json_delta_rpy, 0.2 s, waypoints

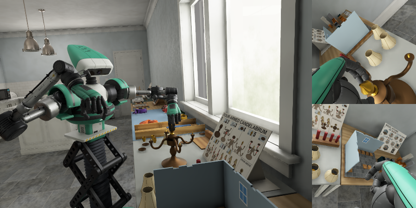R 436 -335 384, -1 0 -100, 98 18 -1, 40, tips 15 9 117, 15 85 118, 6 43 74, -10 40 66, -22 39 59. L 501 136 219, 0 1 -100, -51 86 1, 35, tips 15 -22 124, 23 -72 126, 6 -72 125, -10 -40 66, -22 -39 59. Base. Camera 1044 -833 538, -54 83 -16, 84 54 -8

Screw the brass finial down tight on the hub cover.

{"right": {"position": {"x": -0.1, "y": 0.2, "z": 0.2}, "thumb": {"thumb_x": -0.1, "thumb_y": -0.1, "thumb_z": 0.0}, "index": {"index_x": 0.0, "index_y": -0.5, "index_z": 0.0}, "middle": {"middle_x": 0.0, "middle_y": 0.5, "middle_z": -0.3}, "ring": {"ring_x": 0.0, "ring_y": 0.2, "ring_z": -0.1}, "little": {"little_x": 0.3, "little_y": 0.0, "little_z": -0.4}}, "left": {"position": {"x": -0.7, "y": -1.1, "z": -0.5}, "rotation": {"roll": -0.4, "pitch": 0.2, "yaw": 25.0}, "thumb": {"thumb_x": 0.2, "thumb_y": -0.3, "thumb_z": 0.0}, "index": {"index_x": 0.0, "index_y": 0.1, "index_z": 0.0}, "middle": {"middle_x": 0.0, "middle_y": -0.1, "middle_z": 0.0}, "ring": {"ring_x": 0.0, "ring_y": 0.0, "ring_z": 0.1}, "little": {"little_x": 0.1, "little_y": -0.1, "little_z": -0.4}}}
